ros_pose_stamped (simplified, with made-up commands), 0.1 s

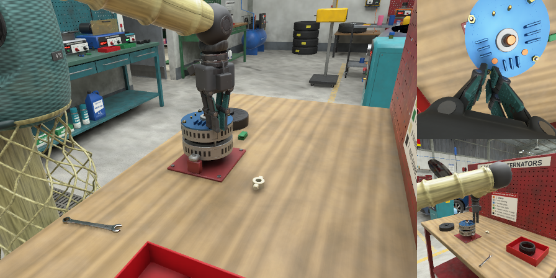R 750 -271 149, 0 0 -100, 81 58 0, 9. Camera 802 -954 424, -10 90 -42, 100 9 -4
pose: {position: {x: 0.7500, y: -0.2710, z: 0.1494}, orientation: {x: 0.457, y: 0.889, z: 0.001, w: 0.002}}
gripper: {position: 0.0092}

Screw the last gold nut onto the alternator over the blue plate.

pose: {position: {x: 0.7447, y: -0.2735, z: 0.1500}, orientation: {x: 0.642, y: 0.766, z: 0.000, w: 0.002}}
gripper: {position: 0.0063}
